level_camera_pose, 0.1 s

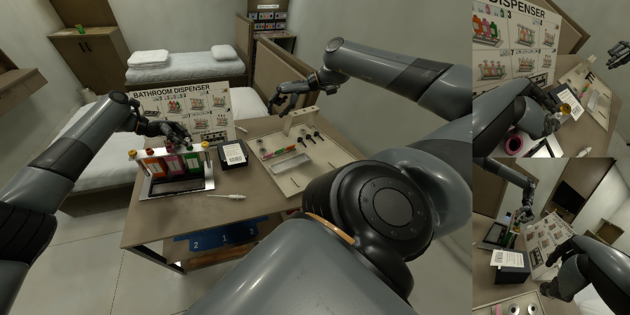R 155 331 539, -32 95 -4, -91 -30 30, 17, tips 17 23 124, 26 70 125, 6 44 75, -13 40 67. L -184 390 433, 78 47 -40, -26 -34 -90, 0, tips 17 -34 123, 24 -57 125, 6 -45 63, -14 -43 56. Base. Head -38 48. Camera 565, 0 74 67, 100 0 0
R539583385468595496409470530017t500500500i500500500m500500500r500500500 L454598358578547460474466410000t500500500i500500500m500500500r500500500 B500500500 E500500

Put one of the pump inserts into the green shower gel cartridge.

R534590391471596504406470516014t500502500i500498500m500501499 Lt500501500i500499500
